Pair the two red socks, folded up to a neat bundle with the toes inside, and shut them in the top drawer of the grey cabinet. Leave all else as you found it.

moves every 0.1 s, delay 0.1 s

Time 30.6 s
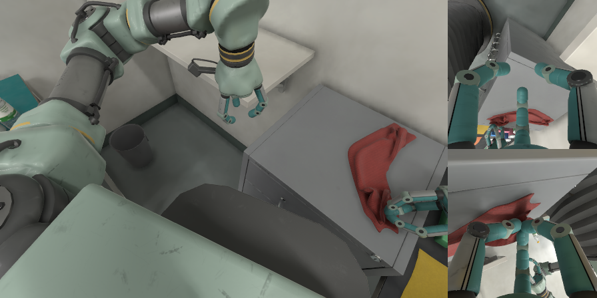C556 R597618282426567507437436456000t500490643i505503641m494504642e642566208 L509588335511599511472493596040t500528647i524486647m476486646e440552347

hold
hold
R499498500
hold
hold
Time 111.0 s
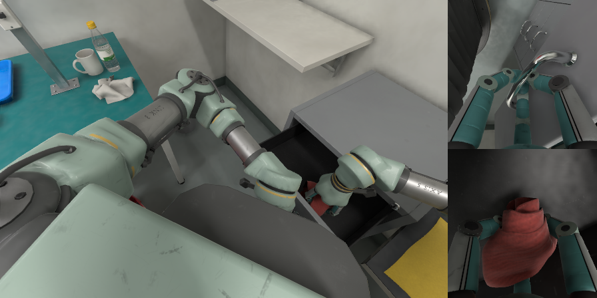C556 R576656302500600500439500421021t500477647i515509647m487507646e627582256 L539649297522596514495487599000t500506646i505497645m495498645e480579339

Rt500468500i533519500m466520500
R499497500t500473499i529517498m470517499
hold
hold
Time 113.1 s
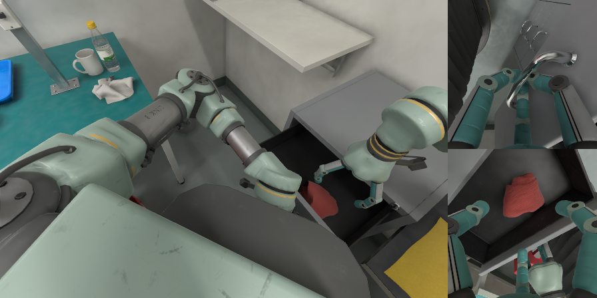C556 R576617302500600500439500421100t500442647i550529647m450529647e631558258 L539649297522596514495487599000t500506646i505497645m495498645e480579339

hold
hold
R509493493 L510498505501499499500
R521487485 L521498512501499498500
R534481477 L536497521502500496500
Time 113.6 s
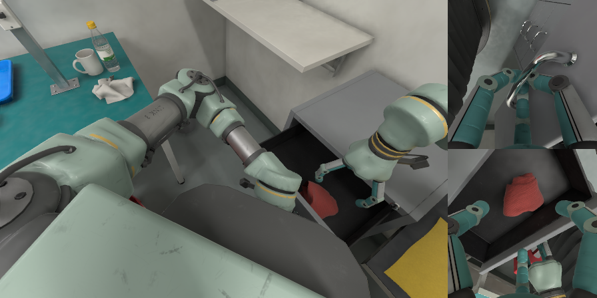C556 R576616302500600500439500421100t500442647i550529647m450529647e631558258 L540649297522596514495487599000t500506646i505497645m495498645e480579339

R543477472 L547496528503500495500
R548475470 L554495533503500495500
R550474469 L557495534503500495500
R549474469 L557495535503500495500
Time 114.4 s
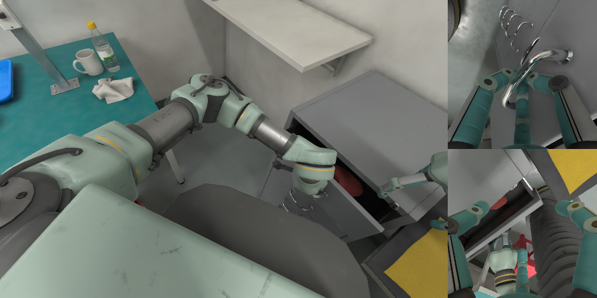C556 R603603286500600500439500421100t500442647i550529647m450529647e642549228 L568649315529594519493482598000t500506646i505497645m495497645e489580336

L528496518t500490494i488508492m512506492
L520496513t500497498i496504497m504501498
L515496510t500500499i499502499m500499500
L513497509t500500499
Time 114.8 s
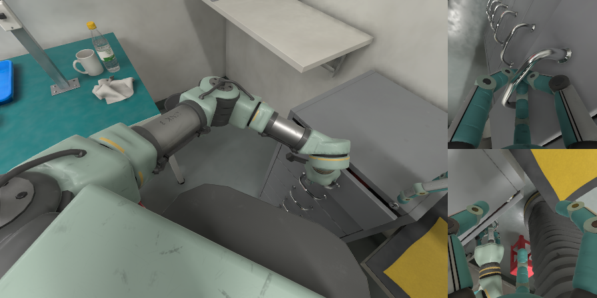C556 R608600283500600500439500421100t500442647i550529647m450529647e642547222 L578649322532592521493481598000t500507646i507496646m495496645e494579333

L511497507
L507498504
Lt500489494i485509490m513507491
Lt500479487i472515478m524514480
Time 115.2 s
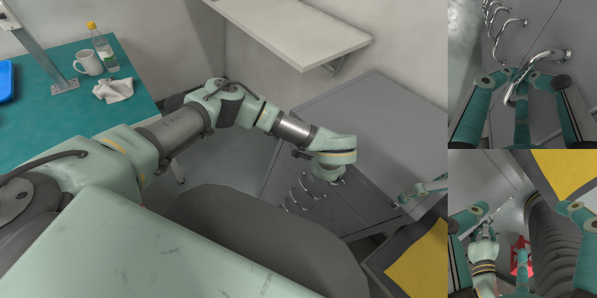C556 R608600283500600500439500421100t500442647i550529647m450529647e642547222 L582649324532592521493481598001t500508646i509496646m494495645e497579332

Lt500473480i465519467m530518469
Lt500475481i466519468m529519471
hold
Lt500502503i502498502m496502504
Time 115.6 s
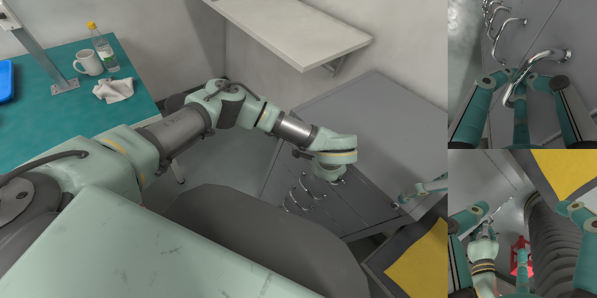C556 R608600283500600500439500421100t500442647i550529647m450529647e642547222 L583649324532592521493481598000t500504644i508497645m498495643e497579331

Li502497502m497502504
hold
Lt500500498i494502497m501502498
Lt500493494i486507492m509506492
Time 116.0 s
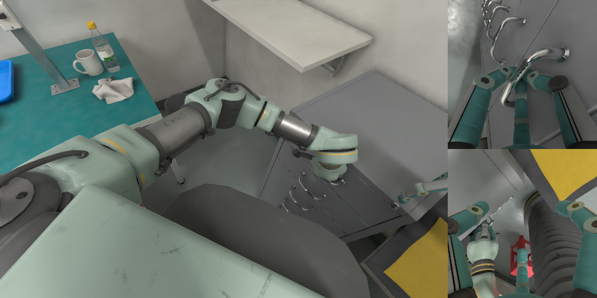C556 R608600283500600500439500421100t500442647i550529647m450529647e642547222 L583649325532592521493480598002t500507647i511495648m495495647e497579331

Lt500490493i483509489m511508490
Lt500498499i493503497m502503498
Lt500501500i496502498m499501500
hold
Li495502498
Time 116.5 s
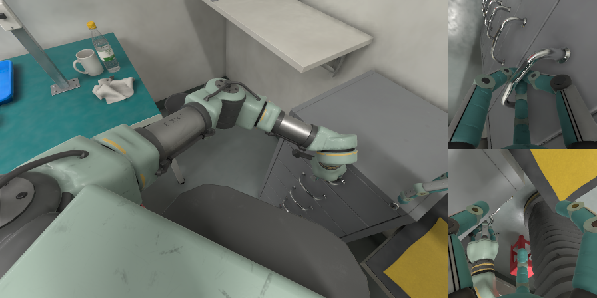C556 R608600283500600500439500421100t500442647i550529647m450529647e642547222 L583649324532592521493481598001t500508645i509496647m495495645e497579331

hold
Lt500503500i499500498m497499500
L498498499t500512501i507495499m489494501
Lt500518501i513491500m483491502
L497498498t500515501i513491501m484492502
Li509494501m490495501
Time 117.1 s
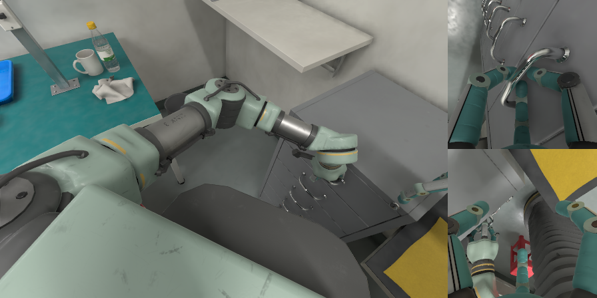C556 R608600283500600500439500421100t500442647i550529647m450529647e642547222 L583649324532592521493481598020t500519646i515492646m486491646e497579331

L497499499i504498500
L497499499m499500500
L497498499
L494490497
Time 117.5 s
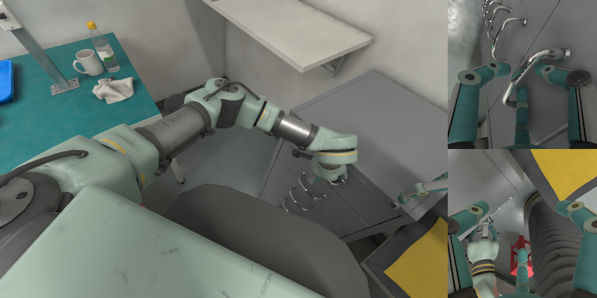C556 R608600283500600500439500421100t500442647i550529647m450529647e642547222 L582649324532592521493481598039t500527647i523486647m477486647e497579332

L491480495
L487469492
L484461490
L479454487
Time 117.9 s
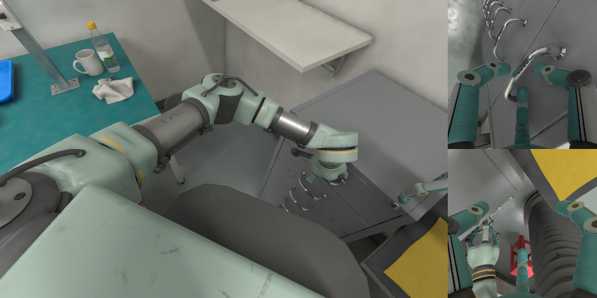C556 R608600283500600500439500421100t500442647i550529647m450529647e642547222 L580645323532592521493481598039t500527647i524486647m477486647e496576333

L474448484
L469443481
L467441479
L468446480
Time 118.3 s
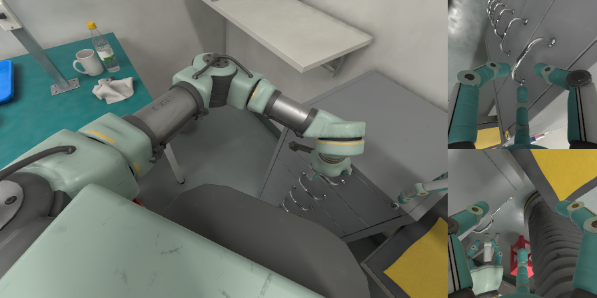C556 R608600283500600500439500421100t500442647i550529647m450529647e642547222 L574630319532592521493481598039t500527647i524486647m477486647e492567338

L473456483
L481470489
hold
hold
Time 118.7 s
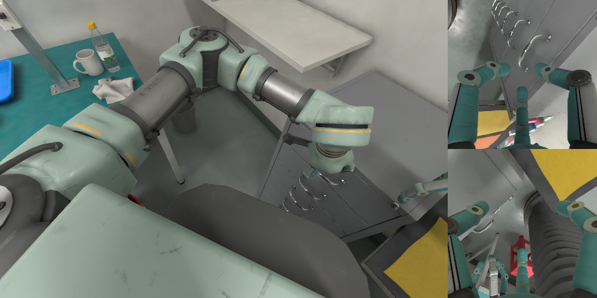C556 R608600283500600500439500421100t500442647i550529647m450529647e642547222 L566616314533592521493480598039t500527647i524486647m477486647e489556341

hold
hold
hold
hold
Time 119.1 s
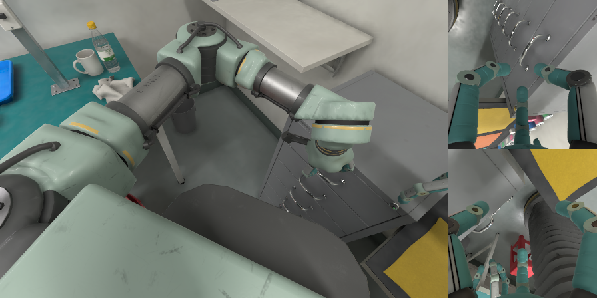C556 R608600283500600500439500421100t500442647i550529647m450529647e642547222 L564614313532592521493481598039t500527647i524486647m477486647e488555341

hold
hold
hold
hold
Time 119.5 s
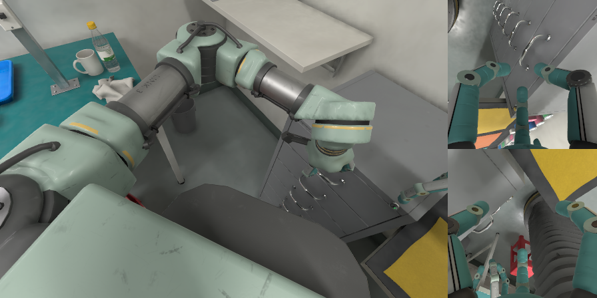C556 R608600283500600500439500421100t500442647i550529647m450529647e642547222 L564614313532592521493481598039t500527647i524486647m477486647e488555341

hold
hold
hold
hold
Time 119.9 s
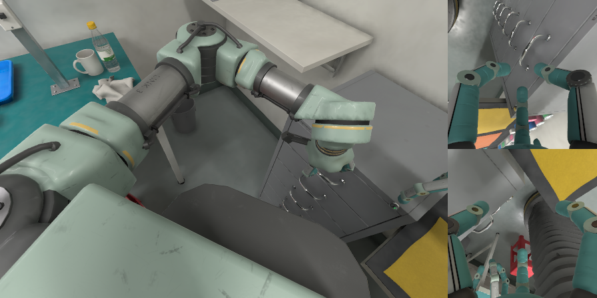C556 R608600283500600500439500421100t500442647i550529647m450529647e642547222 L564614313532592521493481598039t500527647i524486647m477486647e488555341

done
